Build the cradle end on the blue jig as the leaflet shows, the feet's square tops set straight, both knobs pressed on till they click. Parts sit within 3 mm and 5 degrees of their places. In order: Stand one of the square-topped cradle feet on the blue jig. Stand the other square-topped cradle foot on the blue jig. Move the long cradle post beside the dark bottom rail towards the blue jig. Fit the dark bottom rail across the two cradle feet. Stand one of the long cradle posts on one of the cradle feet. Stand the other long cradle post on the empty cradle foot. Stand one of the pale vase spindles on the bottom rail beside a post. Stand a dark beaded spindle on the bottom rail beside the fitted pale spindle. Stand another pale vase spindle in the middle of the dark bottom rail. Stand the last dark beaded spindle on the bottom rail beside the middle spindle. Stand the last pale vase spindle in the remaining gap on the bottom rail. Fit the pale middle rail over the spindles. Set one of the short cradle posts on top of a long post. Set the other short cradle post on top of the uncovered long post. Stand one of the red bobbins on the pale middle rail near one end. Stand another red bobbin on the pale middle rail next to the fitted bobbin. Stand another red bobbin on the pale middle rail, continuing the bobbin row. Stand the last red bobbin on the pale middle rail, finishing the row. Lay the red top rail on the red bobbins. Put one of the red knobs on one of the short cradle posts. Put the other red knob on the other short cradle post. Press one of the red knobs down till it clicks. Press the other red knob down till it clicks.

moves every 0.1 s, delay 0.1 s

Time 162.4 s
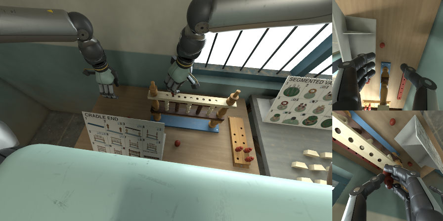C560 R511613343486599507421493439012t500486643i523501642m500515645r477501641e584518306 L432631353500600500513500599058t500539645i523464647m500463646r477463647e385529306 E508560

R501506498
R501506498
hold
hold
R501499499
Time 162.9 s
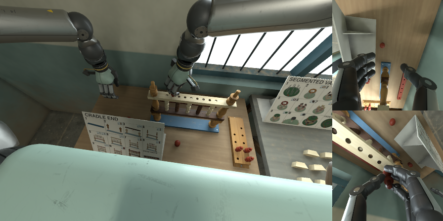C560 R511616343485599507421493439012t500486643i523501642m500515645r477501641e585520307 L432631353500600500513500599058t500539645i523464647m500463646r477463647e385529306 E508560

hold
R501500499
R500505499499500499500
R500509499
R500507499
hold
R501499499500500500500
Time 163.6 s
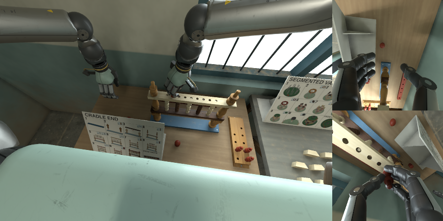C560 R510619343487599506421493439012t500486643i523501642m500515645r477501641e583521308 L432632353500600500513500599058t500539645i523464647m500463646r477463647e385529306 E508560

hold
Rt500497502m500495499r500500501
Rt500499500m500498499r500500501
R501498499m500501500r500501500
Ri500501500
Rt500500499i500502500m500501500
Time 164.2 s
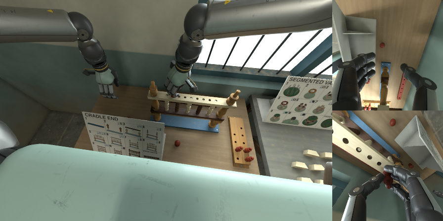C560 R510618343487599506421493439014t500484644i523501642m500516645r477501642e583521308 L432631353500600500513500599058t500539645i523464647m500463646r477463647e385529306 E508560

Rm500501500r500502500
Rt500497500i500504500m500503500r500504500
Rt500492500i500512502m500508500r500514502
R501497498t500488501i500519504m500513500r500522504
R501487498t500488501i500520504m500511501r500521505
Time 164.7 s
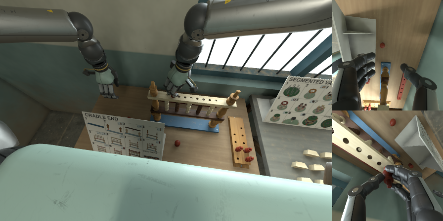C560 R510618343487599506421493439020t500482644i523506642m500520646r477505641e583521308 L432631353500600500513500599058t500539645i523464647m500463646r477463647e385529306 E508560

R503479495t500492501i500515503m500506501r500515503
R510486482499499499500m500501501r500508502
R518498468499497499500i500505501m500499500
R526512461499497499500
R530521462499497499500m500499500e528508491
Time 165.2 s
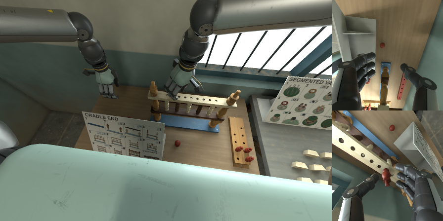C560 R514613336487599505422493437040t500471645i523526646m500529647r477527646e589518305 L432632353500600500513500599058t500539645i523464647m500463646r477463647e385529306 E508560

R534526464498497499500e529510490
R536526467498497499500
R538525471498497499500
R540525474499497499500
R542525478499497499500
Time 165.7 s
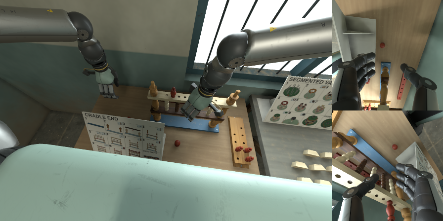C560 R532626319489599502426493433040t500471645i523528647m500528647r477527647e605524298 L432631353500600500513500599058t500539645i523464647m500463646r477463647e385529306 E508560

R544525480499496499500e531515479
R545525483498497499500e530514477
R545525486499497499500e529517475
R545526488499497498500e532526472
R546526489499497498500e529529470
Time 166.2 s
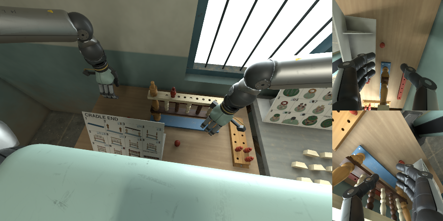C560 R556640309490600499430493429040t500471645i523528647m500528647r477527647e623533286 L432632353500600500513500599058t500539645i523464647m500463646r477463647e385529306 E508560

R547526489499497498500e528530466
R546524489499497498500
R546525489499497499500e520522466
R545525490500497499500e517519467
R546526488500497498500e513516469 Le502501502
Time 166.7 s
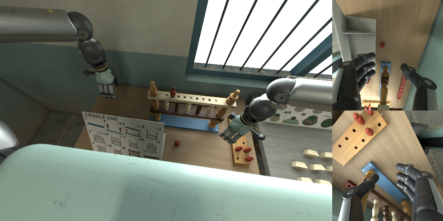C560 R581654304493600496434492425040t500471645i523528647m500528647r477527647e637547268 L432631353500600500513500599058t500539645i523464647m500463646r477463647e385529306 E508560

R545525487499497498500e511515470
R542524486499497498500e508515474
R537524486500497498500e506509479
R526522489500498499500
R514519494
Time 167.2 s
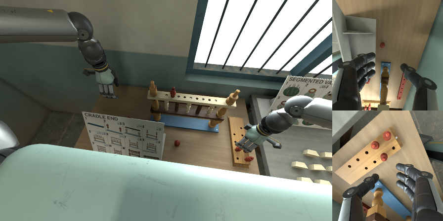C560 R604669297496600494439493421040t500471645i523528647m500528647r477527647e643555252 L432631354500600500513500599058t500539645i523464647m500463646r477463647e384529306 E508560

R505511497
hold
hold
R499499499
hold
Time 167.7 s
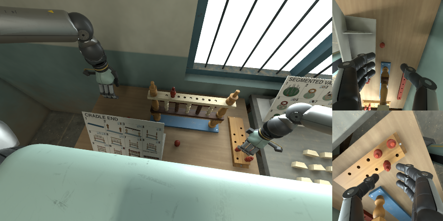C560 R608674295496600494439493421040t500471645i523528647m500528647r477527647e643556251 L432632353500600500513500599058t500539645i523464647m500463646r477463647e385529306 E508560

hold
R499499500
R498499500
hold
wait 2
R500507498t500501500i500499500m500499500
